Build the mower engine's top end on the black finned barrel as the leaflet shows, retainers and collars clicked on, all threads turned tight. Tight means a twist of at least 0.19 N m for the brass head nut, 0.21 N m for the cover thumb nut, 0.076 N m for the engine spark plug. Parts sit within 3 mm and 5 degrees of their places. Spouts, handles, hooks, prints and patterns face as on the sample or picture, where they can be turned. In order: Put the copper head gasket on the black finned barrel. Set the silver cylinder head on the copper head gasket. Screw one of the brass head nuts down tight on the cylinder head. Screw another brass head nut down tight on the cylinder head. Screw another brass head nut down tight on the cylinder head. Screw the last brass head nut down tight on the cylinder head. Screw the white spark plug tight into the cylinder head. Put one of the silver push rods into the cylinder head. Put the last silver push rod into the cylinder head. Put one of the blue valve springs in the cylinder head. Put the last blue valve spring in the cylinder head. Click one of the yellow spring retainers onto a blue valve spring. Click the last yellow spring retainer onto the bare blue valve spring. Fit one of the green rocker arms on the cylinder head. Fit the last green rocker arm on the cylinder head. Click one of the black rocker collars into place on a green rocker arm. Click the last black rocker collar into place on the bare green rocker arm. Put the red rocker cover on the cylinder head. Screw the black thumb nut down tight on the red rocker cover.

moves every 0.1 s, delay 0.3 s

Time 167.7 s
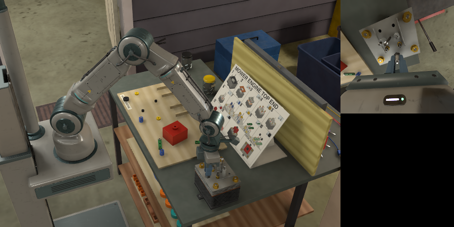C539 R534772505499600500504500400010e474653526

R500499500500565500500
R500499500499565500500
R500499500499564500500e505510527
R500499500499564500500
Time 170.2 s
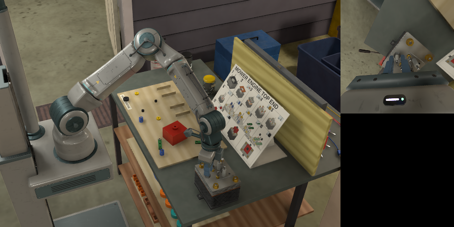C539 R534772505500600500542500591019e483672562

R500500499500435501500
R500500500500435500500
R500500500500435500500e494486481
R500500500500436500500
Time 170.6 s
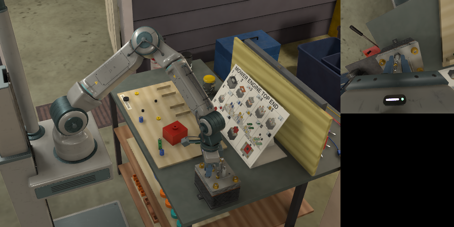C539 R534772505499600501478499597019e481667556

R500500501500436501500
R500499500500435500500
R500500499500435500500
R500500500500435500500
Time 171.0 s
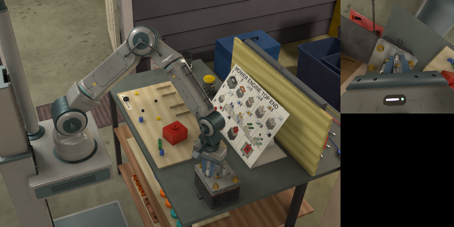C539 R534773505500600500410500544019e479661548

R500500500500436501500
R500500500500436501500
R500500500500436501500
R500500500500435500500
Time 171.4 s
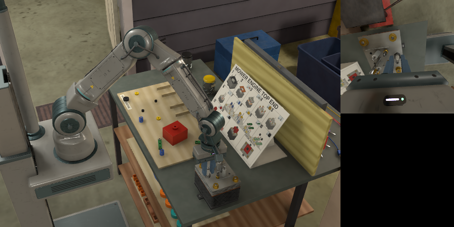C539 R534772505500600500410500456019e477657539

R500500500500435500500
R500500500500435500500
R500500500500436501500
R500500500500436501500e497498481
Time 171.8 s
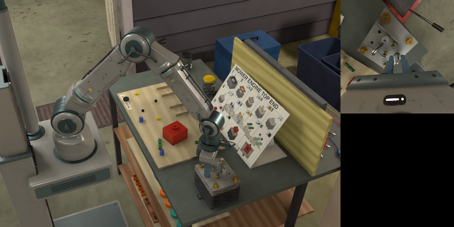C539 R534772505500600500489500401019e474654527

R500500500500435500500
R500500500500435500500
R500500500500436500500
R500500500500436500500
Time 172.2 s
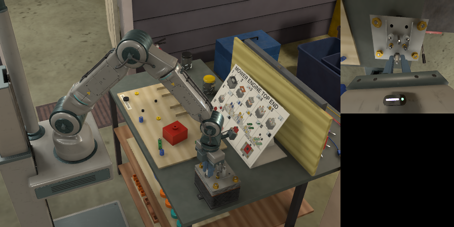C539 R534772505499600500562500422019e473653521

R500500500500435500500
R499500500500435500500
R500500500500436500500
R500500500500436500500
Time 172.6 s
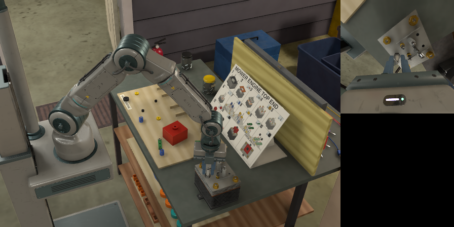C539 R534772505500600500600500500019e472653512

R500500500500439500500e497504482
R499500500500460500500
hold
R500500500500497500500
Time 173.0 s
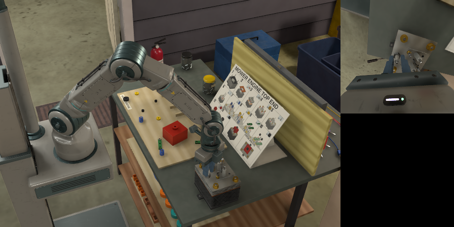C539 R534772505500600500563500578019e470654503

hold
hold
hold
R500500500500501500481
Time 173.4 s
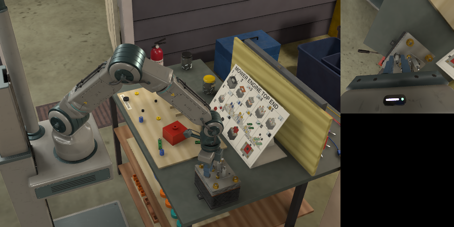C539 R534772505500600500541500591019e469654500

hold
hold
hold
R500500500500512500500
R500500500500535500500
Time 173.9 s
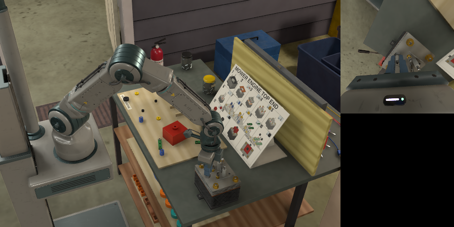C539 R534772505500600500542500591010e469654500

R500500500500553500500
R500500500500559500500
R500500500500560500500
R500500500500561500500
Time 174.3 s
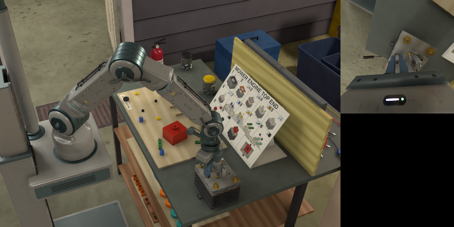C539 R534772505500600500567500574010e470654502

R500500500500561500500
R500499500500560500500
R500499500500560500500
R500499500500561500500
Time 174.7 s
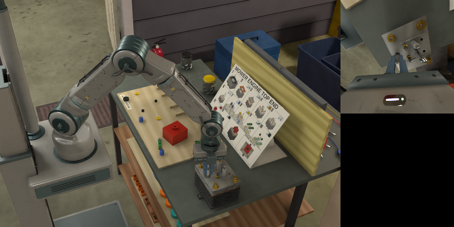C539 R534772505500600500600500500010e471653510

R500499500500561499500
R501499500500560499500
R501499500500560499500
R501499500500560499500
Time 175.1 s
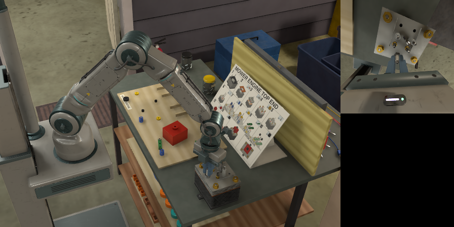C539 R534772505499600500567501425010e473653518

R501499500500561499500
R501499500500561499500
R501499500500560499500e504505524
R500499500500560499500
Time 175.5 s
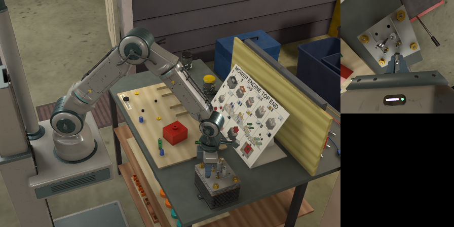C539 R534773505499600501490501401010e474654526

R500498500499560500500
R500498500499561500500
R500498500499561499500
R500498499499560499500
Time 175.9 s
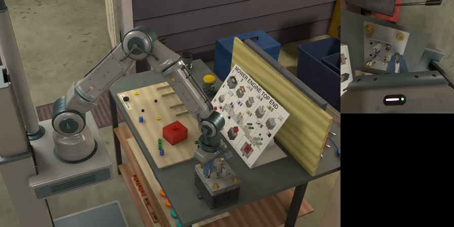C539 R534773505500600501419500442010e476656535

R500498499500560500500
R500498500500560500500
R500498500499561500500
R500498500499561500500
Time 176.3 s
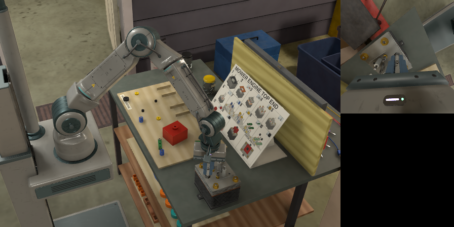C539 R534773505500600501402499521010e478659543

R500498500499561500500
R500498500499560499500
R500497500499560499500
R500497500500560500500e505518522
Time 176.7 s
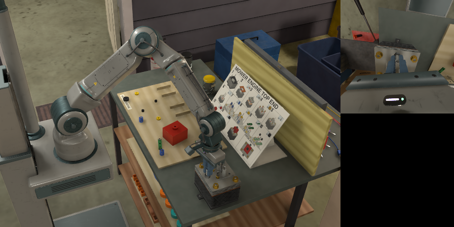C539 R534773505499600501451499587010e480664552

R500497500500548500500
R499498500499526500500
hold
R499498500500501500500
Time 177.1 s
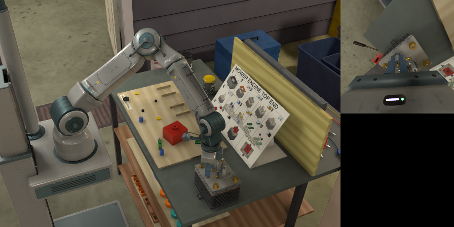C539 R534773505500600501531499595010e482670559

hold
R499498501500502500500
R499498501500511500500
R499498501500521500500
R499498501500528500500
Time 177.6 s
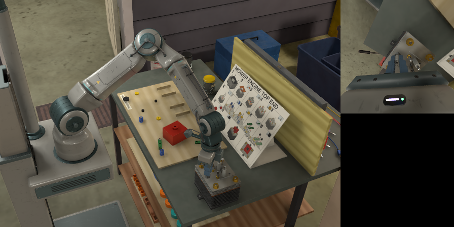C539 R534773505500600501543499590010e483672562

R499499500500529500500e504518515
R500498500500522500500e506527521
R500498501499511500500
hold
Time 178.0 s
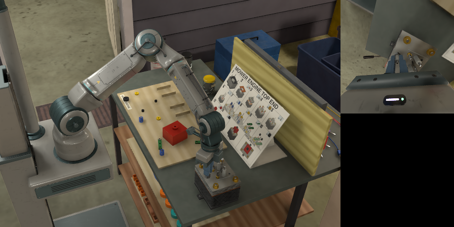C539 R534773505500600501563500577010e483674564

R500499500500501500500
hold
hold
hold
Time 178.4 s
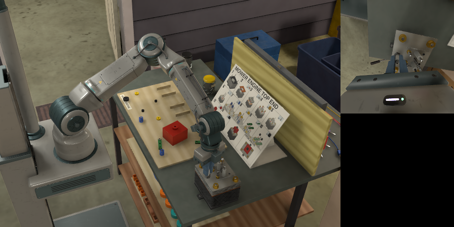C539 R534773505500600500577500563010e485681569

hold
R500498500
hold
hold
R500498500500500500512
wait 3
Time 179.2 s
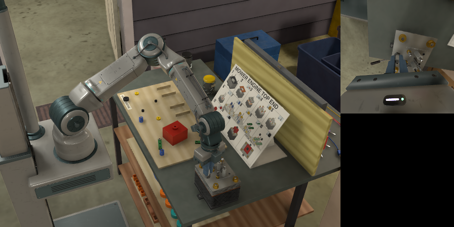C539 R534773505500600501578500563010e485681569

R500500500500495500500
R500500500500474500500
R500500500500453501500
R499500500500442501500e496484488
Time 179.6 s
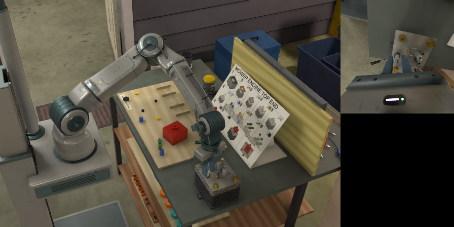C539 R534772505500600501577500563022e485681569

R500500500500440500500
R500500500500440500500
R500499500500439500500e495483484
R500499500500439501500
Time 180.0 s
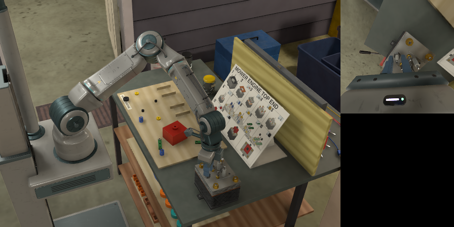C539 R534772505499600500535500594022e484676566

R500500500500440501500
R500500499500440500500
R500500500500445500500
R500499500500465500500
